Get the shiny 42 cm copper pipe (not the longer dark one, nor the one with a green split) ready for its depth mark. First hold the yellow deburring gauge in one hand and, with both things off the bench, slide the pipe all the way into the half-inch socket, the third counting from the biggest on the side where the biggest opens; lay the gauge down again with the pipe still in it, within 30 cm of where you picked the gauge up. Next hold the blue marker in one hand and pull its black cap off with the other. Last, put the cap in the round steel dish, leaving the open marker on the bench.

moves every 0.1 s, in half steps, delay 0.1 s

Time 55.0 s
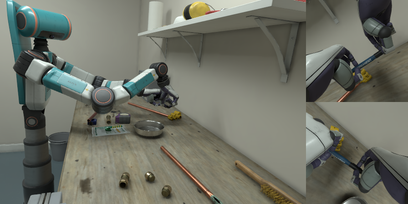C513 R527576520484599495594517529000t518537603i519560604m507533570r492528564l483531557e453559469 L521577542559581502423557472000t518463605i519444604m507468572r492471565l483469557e417563595

L498498499
L501500498
hold
Ri507474478 Lt502484489i503515489r500500499
L501500498498498499500t500501500i500501500r500500501
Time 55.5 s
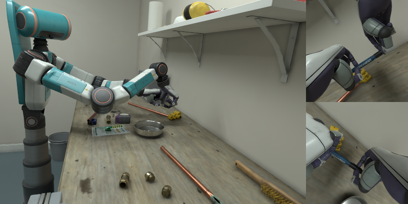C513 R527576520483599495594517529000t518537603i519560604m507533570r492528564l483531557e453559469 L521577542559581502423557472000t518463605i519444604m507468571r492471565l483469557e417563594

Li500499500r499500500
L500500500r500500499
L500500500t501501500i500499500r500500499
L502504501t501502500i500498500
Rt502525480i507474477 L502504501t500505500i499495501m500500501r500500501l500500501
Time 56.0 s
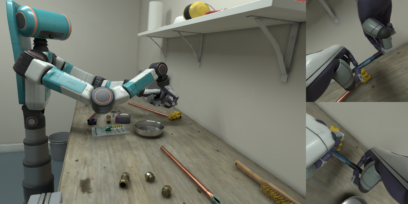C513 R527577520483599495594517529000t519537603i519560604m507533570r492528564l483531557e453559469 L522577542559580502423557471000t518464605i519442604m507468571r492471566l483469557e418563594

R500498500 Lt500507501i499492501m499499508r500500503l499499504
Lt500505499m499498509l499500508
Lt500502499i499496500m499498509r499498508l499500510
Ll500500506
Lm500499503r499499505l500499504
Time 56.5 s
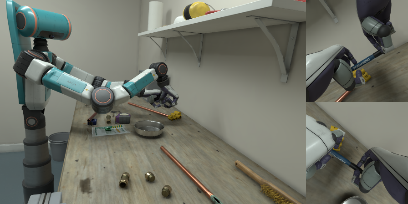C513 R527576520483599495594517529000t517537603i519560604m507533570r492528564l483531557e453558469 L522578542559580502423557471005t518470604i518434605m506466581r492470573l482469566e418564594

Lm500499503r500499503l500499502
Lm500499503r500499503l500499502
L499498502m500499503l500499502
Lm500499503l500500503
L500498500m500499503
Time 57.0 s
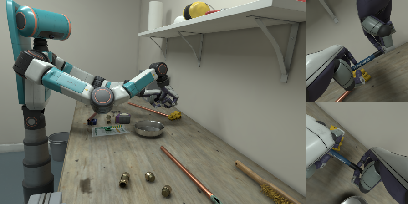C513 R526576520484599495594517529000t517537603i519560604m507533570r492528564l483531557e452559469 L522577542559580502423557471006t518470604i518434605m506465585r492469577l482467569e417564594

R501500503 L502500501m500499502l500500501
Ll501500501
Ri507473476 L499498502
R500498500
R500500500
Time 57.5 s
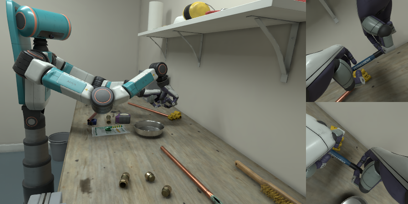C513 R527576520483599495594517529000t517537603i519560604m507533570r492528564l483531557e453558469 L522578542559580502423557471006t518470604i518434605m506464587r492469578l482468571e418564594

R498498499 Lt500496500i501504500
Lt500495499i501505499
hold
Lt500497500i501505499
Lt499503500i500505499
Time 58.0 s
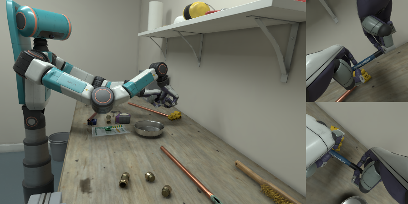C513 R527576520483599495594517529000t517537603i519560604m507533570r492528564l483531557e453558469 L522578542559580502423557471000t518466604i519439604m506464587r492469578l482468571e418564594

hold
Lt500501500i499500500
Lt501487494i502510493m500501498r500501497l501500498
Lt503476486i504519484m500502496r500501496l501501496
Lt504471480i506523478m500502496l502501496
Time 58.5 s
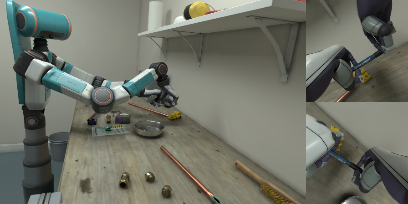C513 R527576520483599495594517529000t517537603i519560604m507533570r492528564l483531557e453558469 L522578542559580502423557471000t517465603i519444602m506465585r492469576l482468569e418564594

Li506522480m500502496r500501496l502501496
Lt504472479i505522480m500502496r500501496l502500496
Lm500501496r500501496l501501496
Lt505472476i506521481m500501496r500501496l501501496
Rt506524481i507474475 Lt505472475i505518484m500500496r500501496l500501496
